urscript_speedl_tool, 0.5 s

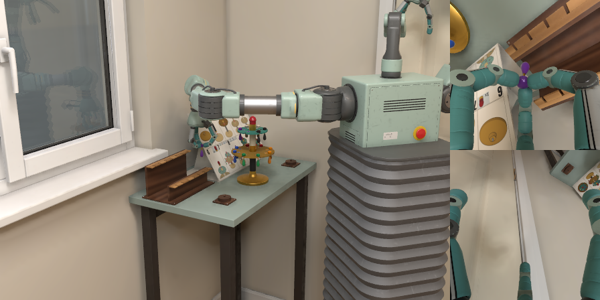R 647 113 1974, -10 91 41, -84 -30 46, 142, tips 0 -82 147, 71 41 147, -71 41 147. L -102 572 2013, 3 100 5, -61 6 -79, 10, tips 0 12 131, 15 -8 132, -9 -5 131. Base. Camera 729, 0 28 96, 100 2 0

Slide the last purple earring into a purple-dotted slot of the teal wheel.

speedl(in_tool([-0.001, 0.000, 0.000, 0.00, 0.00, 0.00]), a=5) # right
rq_move(0) # right
set_thumb([0.000, 0.000, 0.000]) # right
set_index([0.000, 0.000, 0.000]) # right
set_middle([0.000, 0.000, 0.000]) # right
speedl(in_tool([0.189, -0.118, -0.075, 0.15, -0.05, 0.35]), a=5) # left
rq_move(255) # left
set_thumb([0.000, 0.000, 0.000]) # left
set_index([0.000, 0.000, 0.000]) # left
set_middle([0.000, 0.000, 0.000]) # left
set_base([0.000, 0.000, 0.000])
